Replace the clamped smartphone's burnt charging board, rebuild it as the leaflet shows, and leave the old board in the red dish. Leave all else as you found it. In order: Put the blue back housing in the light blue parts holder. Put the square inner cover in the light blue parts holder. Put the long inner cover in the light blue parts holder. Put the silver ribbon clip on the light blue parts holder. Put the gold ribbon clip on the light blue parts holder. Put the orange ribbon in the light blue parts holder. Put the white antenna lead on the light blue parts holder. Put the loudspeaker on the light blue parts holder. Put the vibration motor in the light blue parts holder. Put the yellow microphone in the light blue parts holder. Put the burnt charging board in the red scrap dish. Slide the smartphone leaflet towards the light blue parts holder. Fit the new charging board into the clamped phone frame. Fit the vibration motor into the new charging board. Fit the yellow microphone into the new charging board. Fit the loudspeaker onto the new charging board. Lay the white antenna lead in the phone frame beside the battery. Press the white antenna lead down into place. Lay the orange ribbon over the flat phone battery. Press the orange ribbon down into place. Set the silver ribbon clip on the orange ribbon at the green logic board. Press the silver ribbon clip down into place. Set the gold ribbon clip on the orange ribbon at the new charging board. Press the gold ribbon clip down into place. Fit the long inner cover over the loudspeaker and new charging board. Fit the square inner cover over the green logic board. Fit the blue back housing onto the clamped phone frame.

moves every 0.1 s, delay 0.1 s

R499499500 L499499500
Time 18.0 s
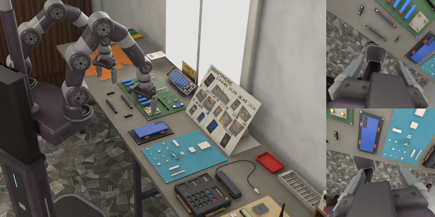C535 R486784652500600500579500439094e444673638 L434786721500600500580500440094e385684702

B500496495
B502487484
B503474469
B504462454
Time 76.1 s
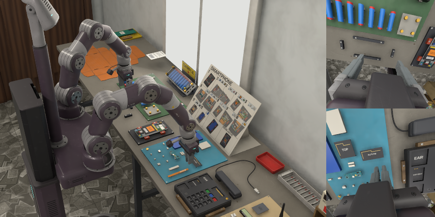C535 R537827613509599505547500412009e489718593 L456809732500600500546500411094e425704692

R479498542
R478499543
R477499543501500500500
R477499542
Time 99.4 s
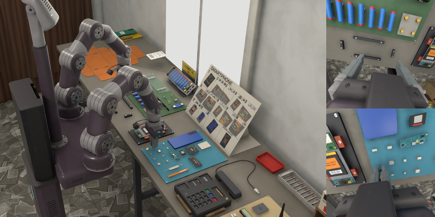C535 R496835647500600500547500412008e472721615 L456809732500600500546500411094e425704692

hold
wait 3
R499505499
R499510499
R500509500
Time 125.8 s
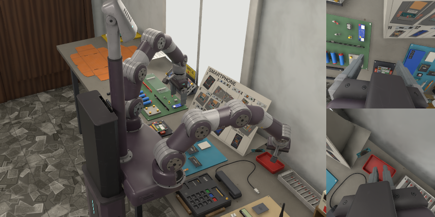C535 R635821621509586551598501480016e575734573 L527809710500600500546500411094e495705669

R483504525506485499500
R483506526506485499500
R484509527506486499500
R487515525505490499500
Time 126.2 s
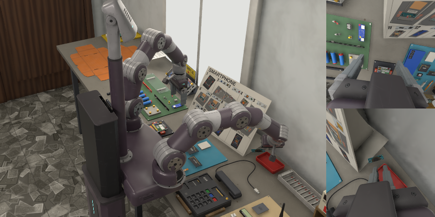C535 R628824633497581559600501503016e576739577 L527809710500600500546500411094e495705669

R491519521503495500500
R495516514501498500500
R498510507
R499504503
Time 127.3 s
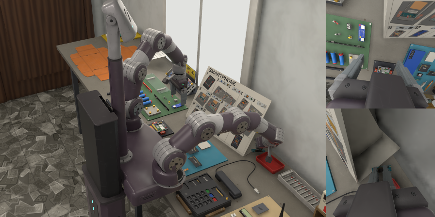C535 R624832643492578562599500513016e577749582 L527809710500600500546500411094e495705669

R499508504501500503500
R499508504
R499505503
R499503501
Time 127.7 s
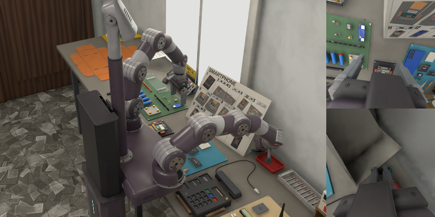C535 R624836645489577562599503514016e578753583 L527809710500600500546500411094e495705669

R499502500
R499502499
R500502499
R500501499
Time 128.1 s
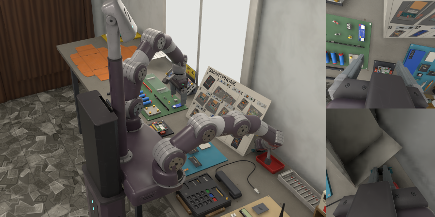C535 R623837645489577563599503513016e578754584 L527809710500600500546500411094e495705669

hold
hold
hold
hold
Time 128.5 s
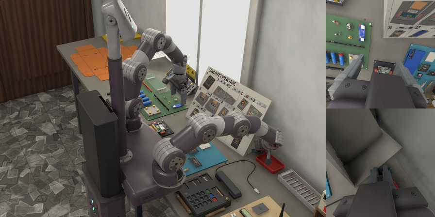C535 R624837645489577563599503513016e578754584 L527809710500600500546500411094e495705669

R499500499500500500495
hold
R499501499499500500497
hold
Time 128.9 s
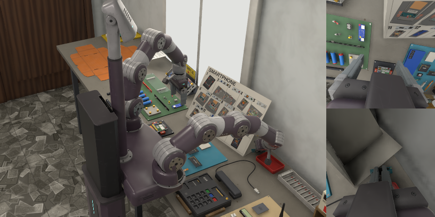C535 R624837645489577563599503513009e578754583 L527809710500600500546500411094e495705669

R499500500500500500497
hold
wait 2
R499497499
R499493498
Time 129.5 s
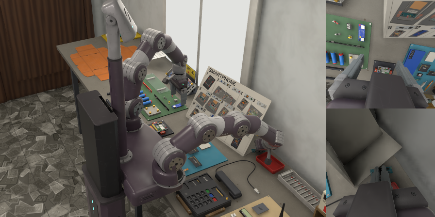C535 R624837645490578562599503513008e578754584 L527809710500600500546500411094e495705669

R500484496
R500476493500501500500
R503473486500504500500
R505475479499507500500
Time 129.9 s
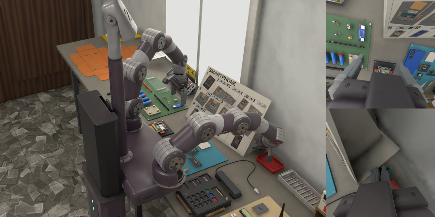C535 R624831644490578562599503512008e577749582 L527809710500600500546500411094e495705669

R507485478497512500500
R507496480497516500500
R507502481497517500500
R507503481496517500500
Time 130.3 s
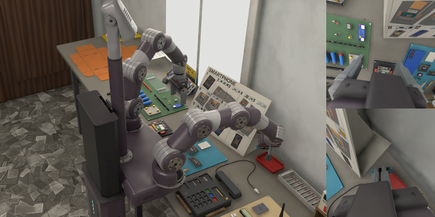C535 R627825634503580561600503492008e574738577 L527809710500600500546500411094e495705669

R507504481496517500500
R507504481496517499500
R506503483497515499500
R505502487497513500500
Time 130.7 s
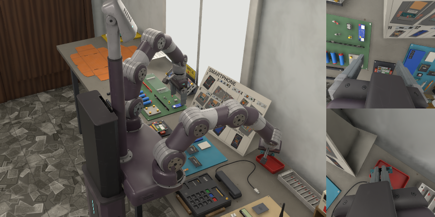C535 R631827626518582553594501466008e571734575 L527809710500600500546500411094e495705669

R503502490498509500500
R501501493499506499500
R500500496
hold
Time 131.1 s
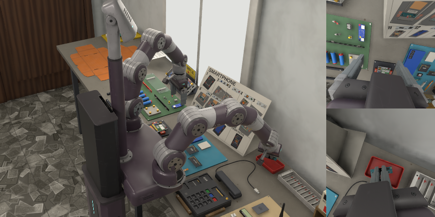C535 R632828622525584549589500455008e570733575 L527809710500600500546500411094e495705669

hold
hold
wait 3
R500507499
R501514499
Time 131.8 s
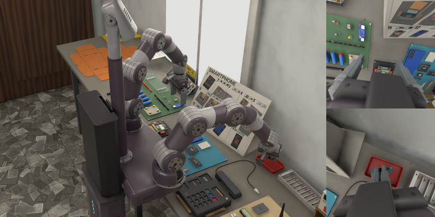C535 R632828622525584549589500454008e570734575 L527809710500600500546500411094e495705669

R500515499
R499514499
R499510499
R499506499
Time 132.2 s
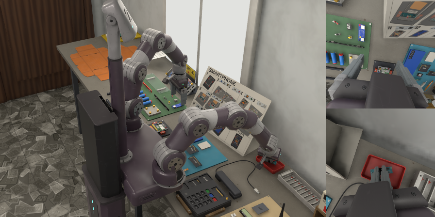C535 R632835622525584549589500454008e572739575 L527809710500600500546500411094e495705669

R500504500
R499504500
R499502499
hold
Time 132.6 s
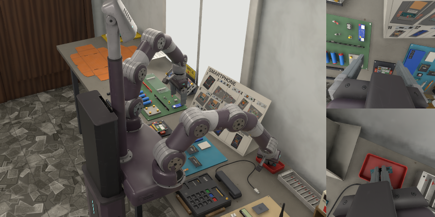C535 R633837622525583549589500454008e572740575 L527809710500600500546500411094e495705669

R499502499499500501500
hold
hold
R499500499500500500511
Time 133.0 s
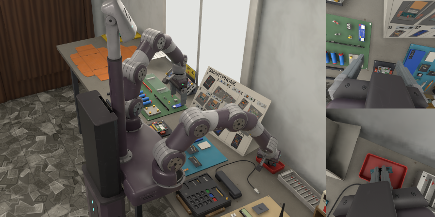C535 R633837622525584548589500454008e572740576 L527809710500600500546500411094e495705669

R499499499
hold
hold
hold
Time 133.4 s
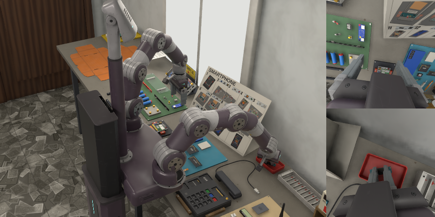C535 R633837622525584548589500454019e572740576 L527809710500600500546500411094e495705669

hold
R499493499
R499485500
R497478504502496500500
R495475509504492499500
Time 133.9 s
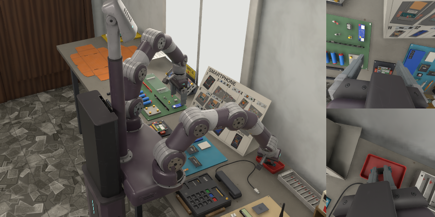C535 R632834622525584548589500454019e572738575 L527809710500600500546500411094e495705669

R493481513506488499500
R492490517508485499500
R491495518508483499500
R490498518508483499500
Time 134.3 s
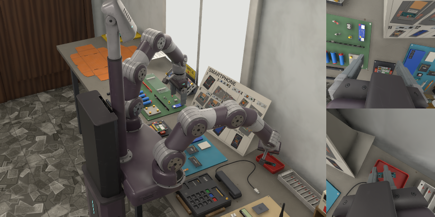C535 R630826628517579559595501470019e571736574 L527809710500600500546500411094e495705669

R490499519508483498500
R489501521508484498500
R487507524507487499500
R487512525505491499500
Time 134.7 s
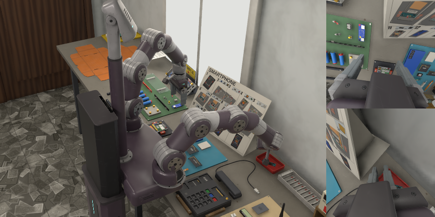C535 R626826637502572570600501496019e573743576 L527809710500600500546500411094e495705669

R490512520503495500500
R494509513
R497504505
hold
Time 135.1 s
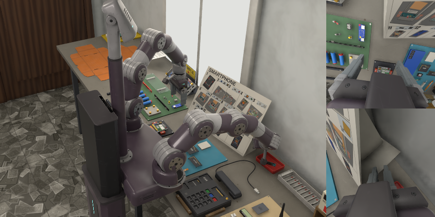C535 R622831646496568573600501505019e574750580 L527809710500600500546500411094e495705669

hold
R498499499
R496499499
R492499499
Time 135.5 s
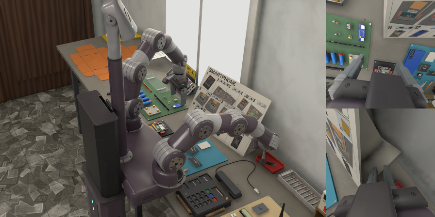C535 R621832646496568573600501505019e574750580 L527809710500600500546500411094e495705669

R488499498
R485499497
R485499498
R484499498
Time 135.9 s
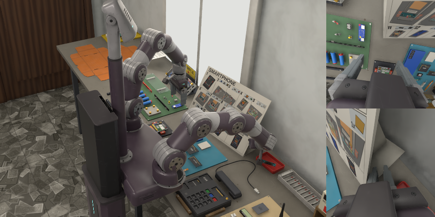C535 R617832646496568573600500505019e571747580 L527809710500600500546500411094e495705669

R484499498
R484499497e494491501 Le501502501
R484499497
R485499498
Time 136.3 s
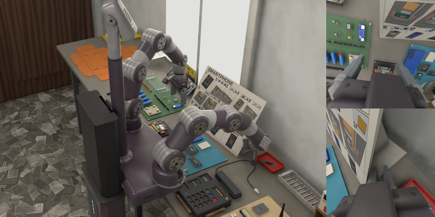C535 R609832645496568573600500505019e568743580 L527809710500600500546500411094e495705669

R487499498500500500500
R491499499
R494499499
hold
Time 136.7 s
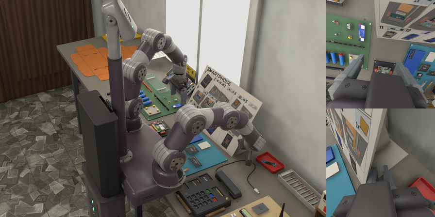C535 R605832645497568573600500505019e565741580 L527809710500600500546500411094e495705669

hold
hold
R503497497
R506493493
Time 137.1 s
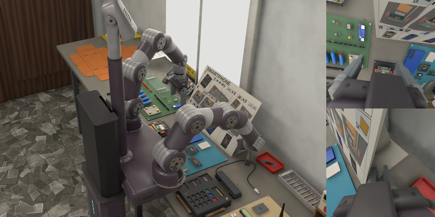C535 R605831645496568573600500505019e565741580 L527809710500600500546500411094e495705669

R505487487
R502481481500501500500
R499476473498504501500
R497474468495507503500
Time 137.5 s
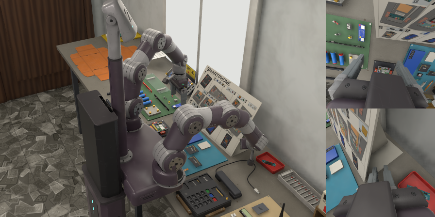C535 R606825638498568573600500503019e565737576 L527809710500600500546500411094e495705669

R495479471492510504500
R493486478490513505500
R493490482490514506500
R493493483490514506500
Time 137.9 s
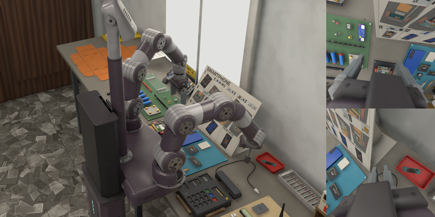C535 R604817626505578563598507483019e557722570 L527809710500600500546500411094e495705669

R493494484489514506500
R492494485489514506500
R491494486490514506500
R491494486490514506500
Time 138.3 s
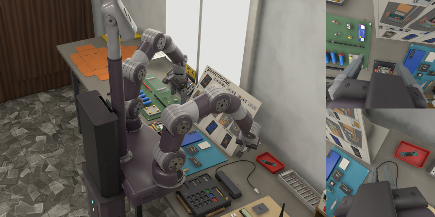C535 R601815620509586550592511463019e553715571 L527809710500600500546500411094e495705669

R492495486489515506500
R492495486489515506500
R491494486490514505500
R491494485490514505500
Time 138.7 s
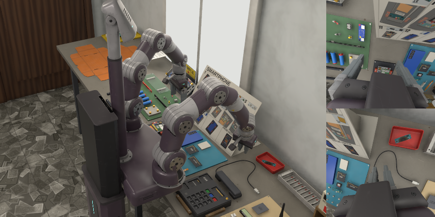C535 R597812613511594532579511440019e550707572 L527809710500600500546500411094e495705669

R490494486490514506500
R490495486490514506500
R491495485489514506500
R491494485489514506500
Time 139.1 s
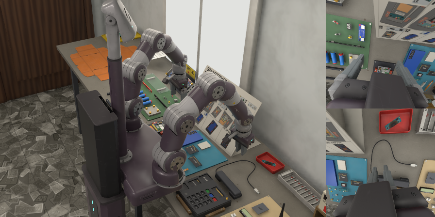C535 R593810607507599515563507423019e548703573 L527809710500600500546500411094e495705669

R491494487491513505500
R492495489492512505500
R494496491494509504500
R496497494496505502500
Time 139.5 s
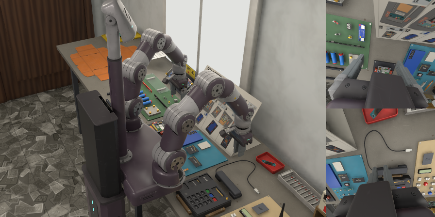C535 R590808602501600503549502413019e547702574 L527809710500600500546500411094e495705669

R497498497498502501500
hold
hold
hold
B496505500
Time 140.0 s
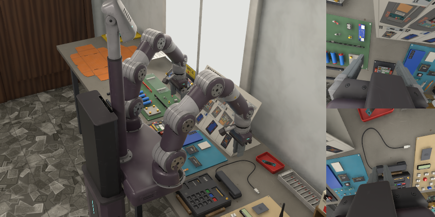C535 R589808601500600500546500411019e547702574 L527809710500600500546500411094e495705669

B489513500
B482521500
B475529500
B469537500
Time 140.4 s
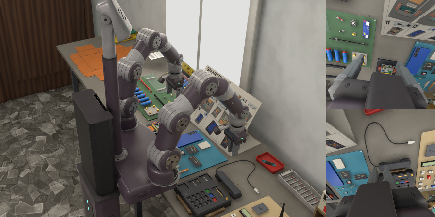C535 R579808605500600500546500411019e536702578 L516809714500600500546501411094e484705673

B465543500
B462546500
B459548500
B459549500
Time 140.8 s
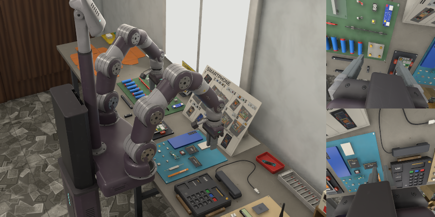C535 R558808614500600500546500411019e519702586 L495809723500600500546500411094e467705681

B460548500
R500500499 B462545500
B465541500
B470536500
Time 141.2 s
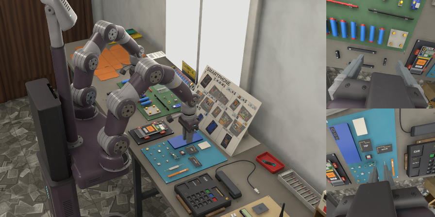C535 R532808625500600500546500411019e493702596 L470809734500600500546500411094e441705691

B476528500
B483520500
B491512500
hold
